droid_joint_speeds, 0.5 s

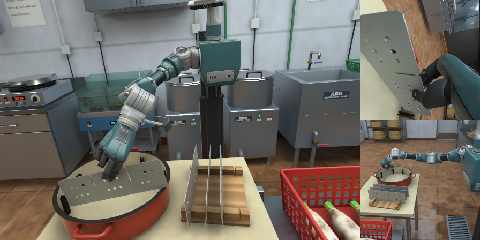R joints 60 44 -45 74 23 -74 8, 703 -411 145, 2 -54 -84, 100 -1 3, 0, tips 15 37 124, 23 50 125, 6 49 125, -10 42 56, -22 41 51. Torso joints 660. Camera 1218 -208 495, -93 0 -37, 4 100 -8

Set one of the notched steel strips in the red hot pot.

[0.07, -0.05, -0.12, 0.08, -0.24, -0.19, 0.02, 1.00, 0.000, 0.000, 0.000, 0.000, 0.000, 0.000, 0.000, 0.000, 0.000, 0.000, 0.000, 0.000, 0.000, 0.000, 0.000, 0.000]
